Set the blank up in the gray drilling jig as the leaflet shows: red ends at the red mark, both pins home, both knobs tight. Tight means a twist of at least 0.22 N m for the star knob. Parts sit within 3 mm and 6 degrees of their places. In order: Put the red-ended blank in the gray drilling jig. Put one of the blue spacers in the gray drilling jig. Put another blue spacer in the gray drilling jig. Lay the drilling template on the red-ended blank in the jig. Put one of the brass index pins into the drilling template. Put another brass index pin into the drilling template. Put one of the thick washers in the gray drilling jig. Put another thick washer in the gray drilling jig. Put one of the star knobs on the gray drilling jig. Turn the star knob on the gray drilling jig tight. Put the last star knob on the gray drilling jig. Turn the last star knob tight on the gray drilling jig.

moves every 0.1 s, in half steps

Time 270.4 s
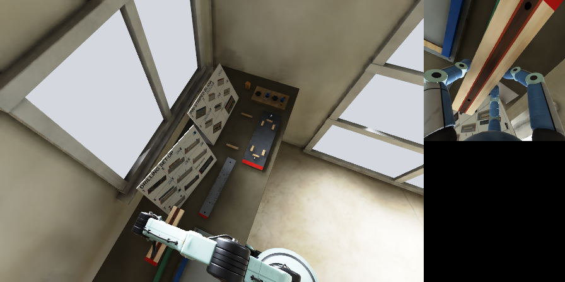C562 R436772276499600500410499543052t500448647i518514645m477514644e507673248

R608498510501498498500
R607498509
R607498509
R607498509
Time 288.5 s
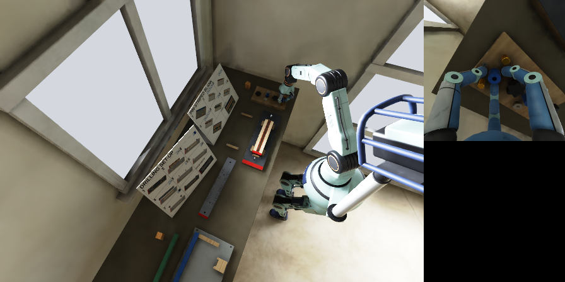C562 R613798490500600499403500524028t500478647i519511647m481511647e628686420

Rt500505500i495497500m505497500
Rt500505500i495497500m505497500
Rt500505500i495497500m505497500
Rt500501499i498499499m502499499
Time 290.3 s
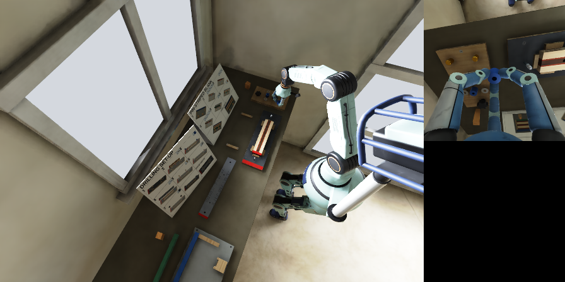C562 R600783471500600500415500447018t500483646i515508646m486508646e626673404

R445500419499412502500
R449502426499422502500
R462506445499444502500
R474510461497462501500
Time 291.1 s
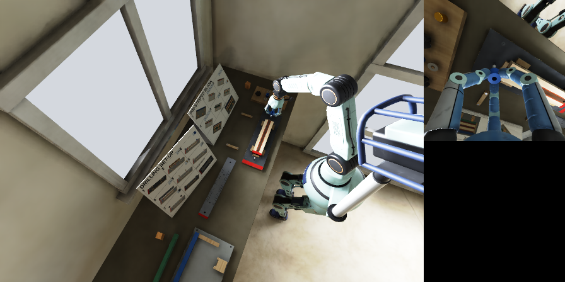C562 R589787455500600500458500409018t500483646i515508646m486508646e621670395

hold
R500502500
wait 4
R502502501
R502504501
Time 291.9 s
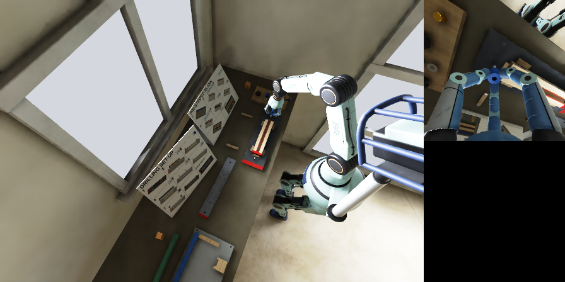C562 R589787455500600500458500409018t500483646i515508646m486508646e621670396

R502508501
R500510500
R501512498
R501512498
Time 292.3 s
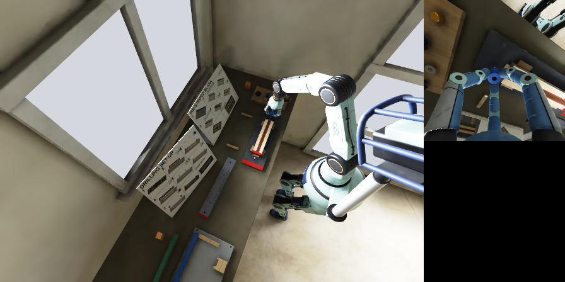C562 R589790455500600500458500409018t500483646i515508646m486508646e621671397

R500510500
R500510500m513495494
R500512500
R500512500
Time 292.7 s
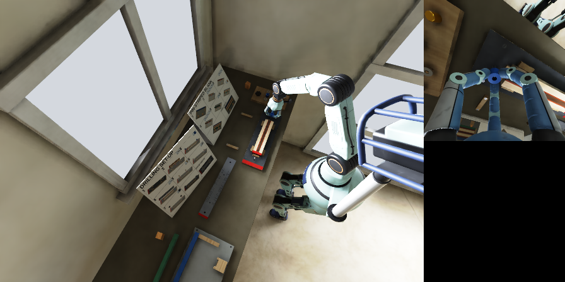C562 R589792455500600500458500409018t500483646i515508646m486509646e620672398

R500510500
R500510500
R500512500
R500512500
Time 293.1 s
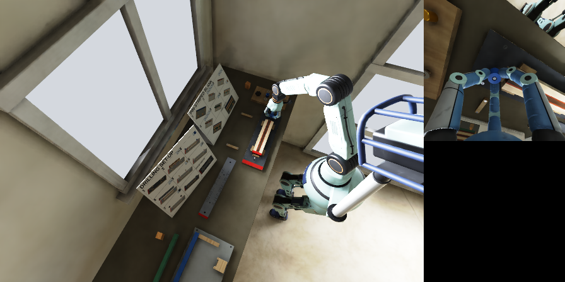C562 R589794455500600500458500409018t500483646i515508646m486509646e619673399

R500510500
R500510500
R500510500
R500512500
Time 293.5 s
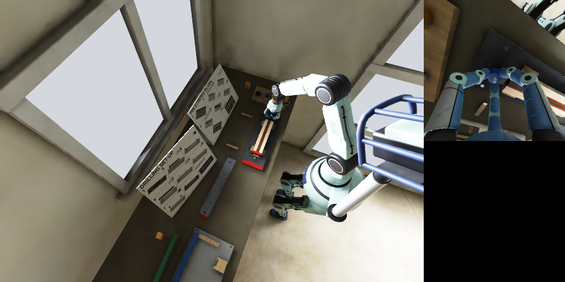C562 R589797455500600500458500409018t500483646i515508646m486509646e619674400

R500512500i487493493m512493494
R500510500
R500510500
R500510500
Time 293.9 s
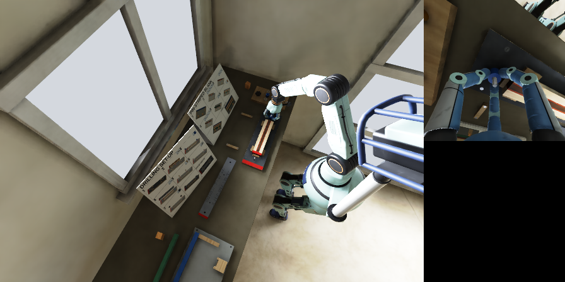C562 R589799455500600500458500409018t500483646i515508646m486508646e618675401

R500500500
hold
hold
hold
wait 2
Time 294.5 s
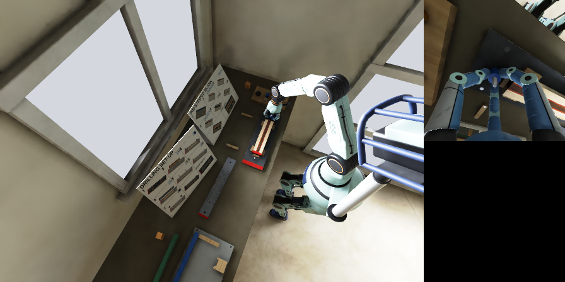C562 R589799455500600500458500409018t500483646i515508646m486508646e618675401

R500500500500502500500t500507497i490495495m510495495
Rt500503499i496498498m504498498
R500500500500502500500t500499500i501500500m499500500
R500500500500504500500t500497500i502501500m497501500
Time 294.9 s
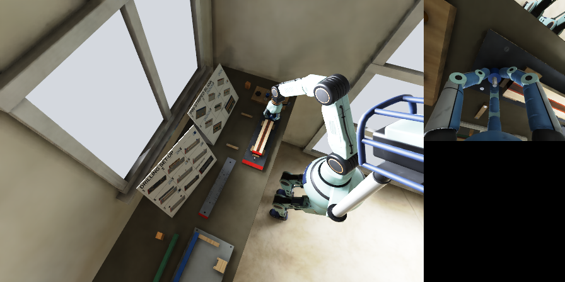C562 R589799455500600500456500410021t500482646i516509647m485509647e618675401

Rt500495500i504502500m496502500
Rt500494500i505503500m494504500
Rt500496500
Rm497502500
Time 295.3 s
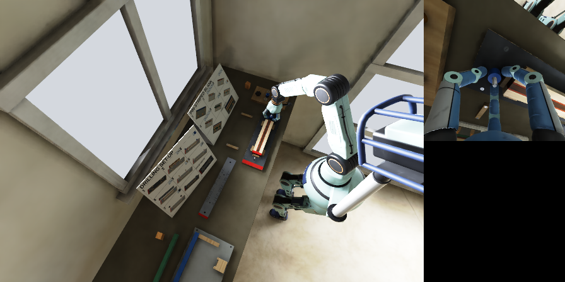C562 R589799455500600500455500411032t500476646i521512647m479512647e618675401

R500496500t500499500
R500478500
R499458502
R500450513500504500500
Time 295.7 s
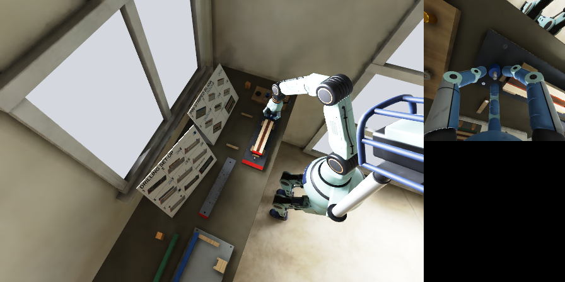C562 R589793456500600500455500411034t500475646i522512647m479512647e619673399

R500454529500510500500
R498468556500518500500
R498480581500526500500
R499490592500530500500
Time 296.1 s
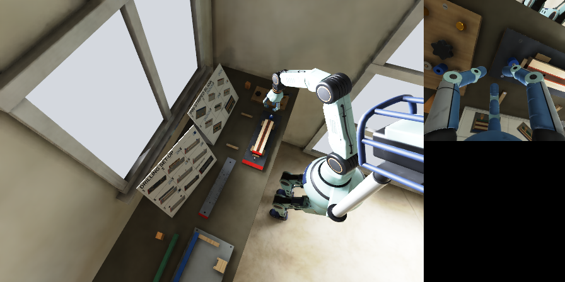C562 R589786469500600500441500419034t500475646i522512647m479512647e621675402

R500498595500532500500
R500500595500534500500
R500502595500532500500
R499502588502528501500
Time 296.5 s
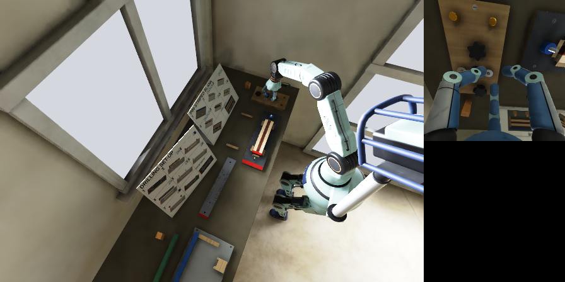C562 R590786490500600499424499435034t500475646i522512647m479512647e620686416

R499504574502524501500
R498506556502518501500
R498510537502510501500
R501512518
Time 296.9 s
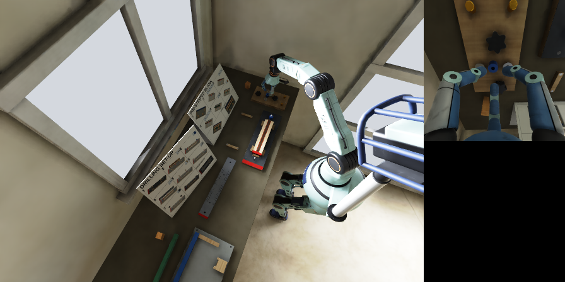C562 R589788501499600499417499444034t500475646i522512647m479512647e619695424

R500514504
R500512500
R500508500
R500504500
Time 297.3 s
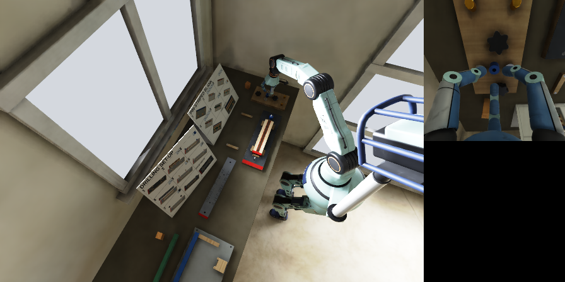C562 R589790501499600500417499444034t500475646i522512647m479512647e619697425

hold
R498502499
hold
hold
hold
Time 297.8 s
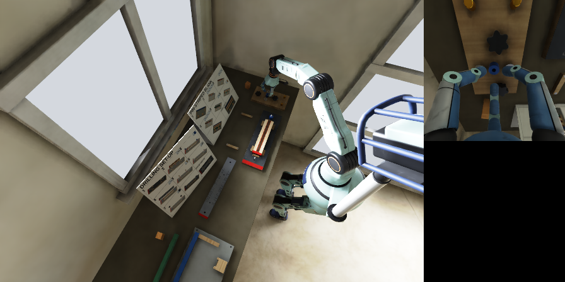C562 R589790501499600500417499444034t500475646i522512647m479512647e619697425

R499516502501500498500
R499532502
R497536501
R499528502
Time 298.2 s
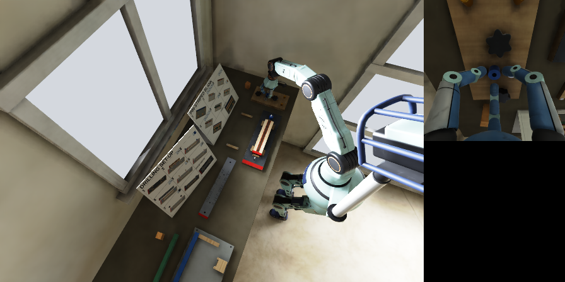C562 R589796501500600500417500444034t500475646i522512647m479512647e618699426

R500520500
R501512498
hold
hold
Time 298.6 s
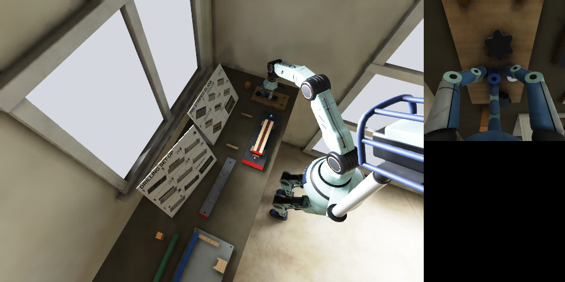C562 R589798501500600500417500444034t500475646i522512647m479512647e618700427

Rt500505500i496498500m504497500
hold
Rt500505500i496498500m505497500
Rt500505500i495497500m505498500
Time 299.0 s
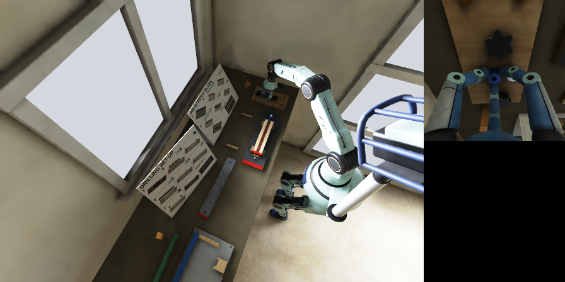C562 R589798501500600500417500444024t500481646i518510647m483510647e618700427

Rt500505500m505498500
Rt500505500i495497500m505497500
Rt500502499i496498498m504497498
Rt500506497i491495495m508495495
Rt500509495i487492492m513492492
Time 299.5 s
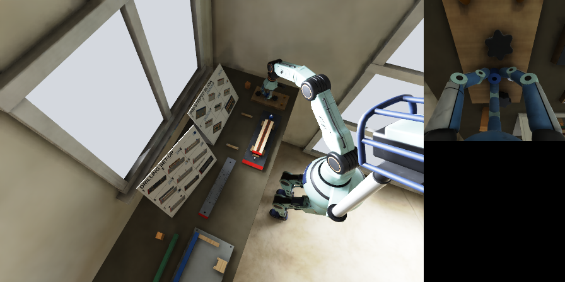C562 R589798501500600500417500444019t500482647i515509647m485508647e618700427

Ri488493493m512493493
hold
hold
R500472500i489493494
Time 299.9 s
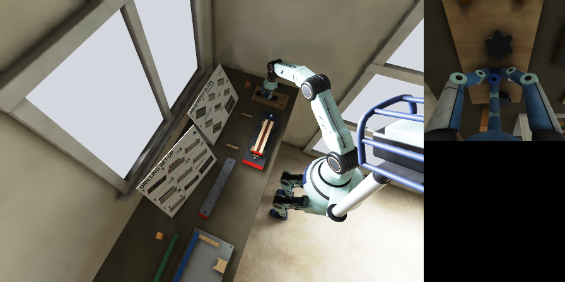C562 R589798501500600500417500444018t500483646i515509646m486508646e618700427

R498446495500502500500
R494440475500504500500
R489450453498506499500
R481464427498508499500
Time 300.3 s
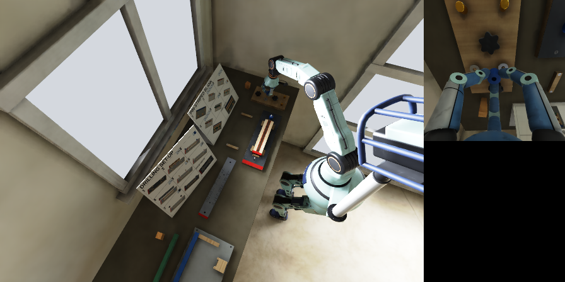C562 R588787496500600500415500447018t500483646i515508646m486508646e618692421

R474480409500510500500
R472490399500510500500
R472496394498512499500
R472500394498512499500
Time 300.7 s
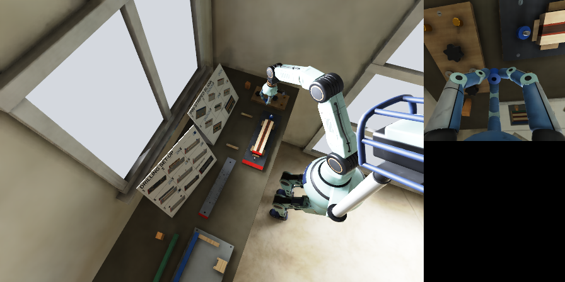C562 R582784474500600501411500454018t500483646i515508646m486508646e617680407

R473500397498512499500
R473498397498514499500
R472500394500514500500
R473500397500514500500t500510495i490493494m511493494
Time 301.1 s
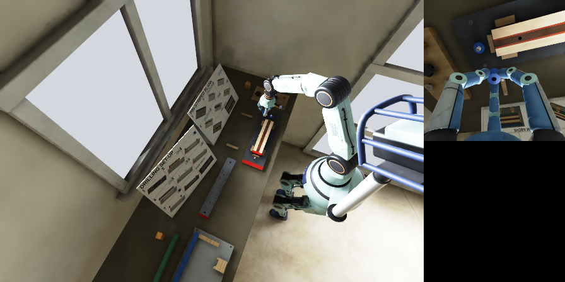C562 R575784452500600501407501463018t500483646i515508646m486508646e617671394

R473500397497514501500
R473498397497512501500
R472498394498512499500
R473500397498514499500
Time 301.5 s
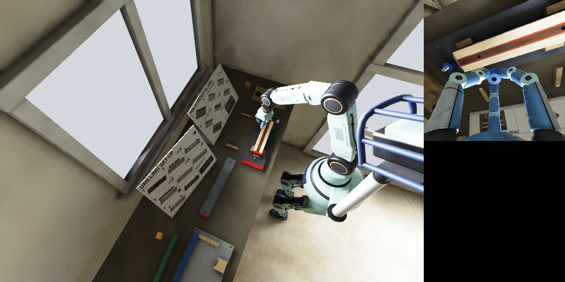C562 R569784429500600501404500472018t500483646i515508646m486508646e618666383

R473500397498514499500
R472500399499512502500
R471500396499512502500
R472500399498512499500
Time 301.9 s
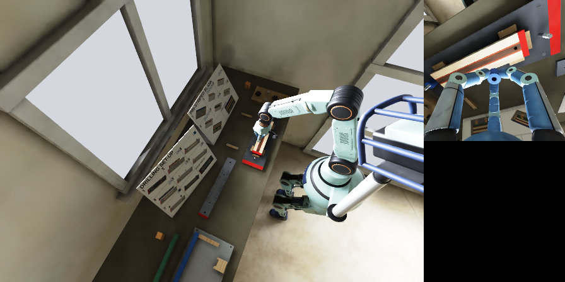C562 R563784406500600501402500482018t500483646i515508646m486508646e619663374

R472500399498512499500
R474500404499510502500
R478502415499508502500
R483506437
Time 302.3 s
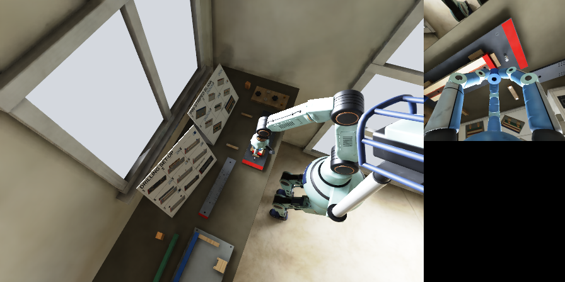C562 R557784385500600501401500490018t500483646i515508646m486508646e618662368

R487510461498504499500
R493512481
R498512495
R500510500
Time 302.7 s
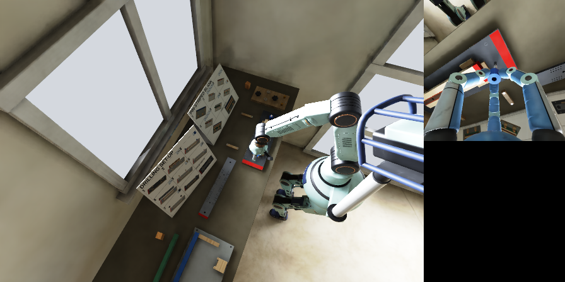C562 R555787380500600501400500492018t500483646i515508646m486508646e616663367

R500508500
R500506500
R500504500
Ri491492495m510493494
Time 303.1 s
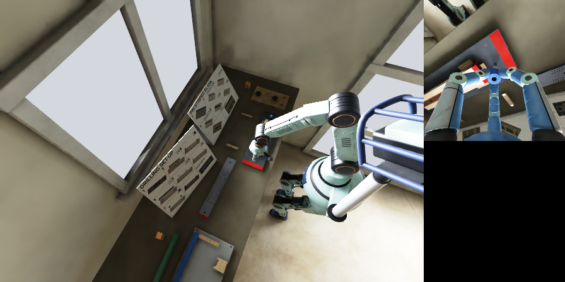C562 R555788380500600500400500492018t500483646i515508646m486508646e615664367

hold
hold
R498500499
R496502498
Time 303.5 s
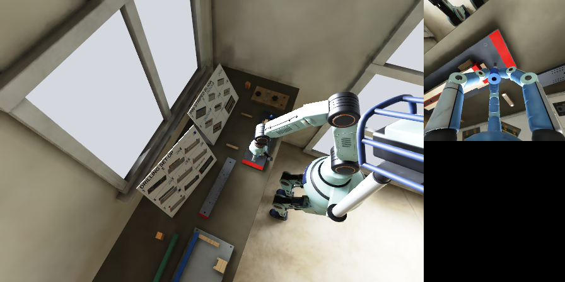C562 R555788380500600500400500492018t500483646i515508646m486508646e615664367

hold
R499504497
R501504498
R500504500
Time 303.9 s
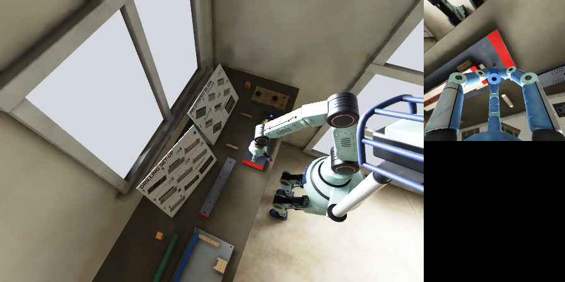C562 R555789379500600500400500492018t500483646i515508646m486508646e614664367

R500506500
R500510500
R500510500
R500510500
